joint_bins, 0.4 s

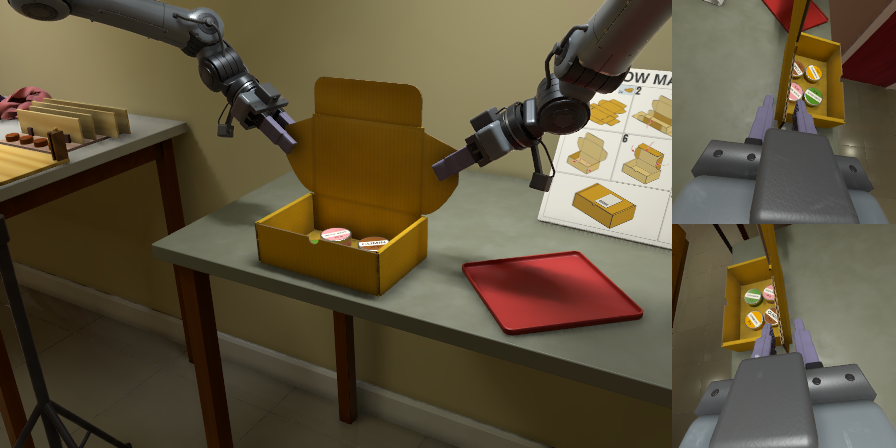R joints 50 58 -92 90 -26 29 36, 422 -188 166, 5 82 -57, 99 -10 -6, 28. L joints 44 41 -70 75 -56 26 18, 452 117 166, -12 -81 -57, -99 10 6, 28. Torso joints 609. Base. Camera -557 -537 532, 79 45 -41, 48 -88 -5

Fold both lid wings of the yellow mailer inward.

128 127 128 127 127 130 129 17 128 128 128 128 128 128 128 17 128 128 128 128
